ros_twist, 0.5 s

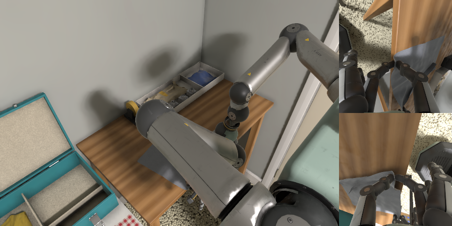R 440 -148 43, 22 5 -98, -95 -21 -22, 0, tips 0 -11 144, 23 78 145, 0 6 144, -23 78 145. L 405 70 21, 53 1 -85, 85 0 53, 0, tips 0 9 146, 23 -87 141, 0 -5 148, -23 -86 142. Base. Camera 96 459 886, 53 -49 -69, -70 -71 -3

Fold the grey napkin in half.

right_twist: {linear: {x: -0.018, y: 0.003, z: 0.035}, angular: {x: -0.05, y: -0.09, z: -0.16}}
right_gripper: {position: 0.000}
right_thumb: {thumb_x: 0.000, thumb_y: 0.000, thumb_z: 0.000}
right_index: {index_x: 0.000, index_y: 0.000, index_z: 0.000}
right_middle: {middle_x: 0.000, middle_y: 0.000, middle_z: 0.000}
right_ring: {ring_x: 0.000, ring_y: 0.000, ring_z: 0.000}
left_twist: {linear: {x: 0.010, y: 0.023, z: 0.072}, angular: {x: -0.02, y: 0.12, z: 0.00}}
left_gripper: {position: 0.000}
left_thumb: {thumb_x: 0.000, thumb_y: 0.000, thumb_z: 0.000}
left_index: {index_x: 0.000, index_y: 0.010, index_z: 0.005}
left_middle: {middle_x: 0.000, middle_y: 0.000, middle_z: 0.000}
left_ring: {ring_x: 0.000, ring_y: 0.000, ring_z: 0.000}
cmd_vel: {linear: {x: 0.000, y: 0.000}, angular: {z: 0.000}}
